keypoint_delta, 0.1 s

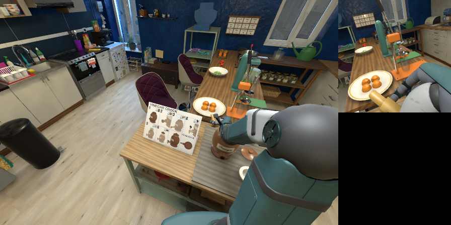R 263 534 544, -39 62 68, 87 0 49, 10, tips 16 30 124, 16 65 125, 6 45 62. Base. Camera 1724, 0 65 76, 100 0 0

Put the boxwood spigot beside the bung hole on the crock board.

R500498495508499505491499495t502516495i502481494m500500500 B463500499
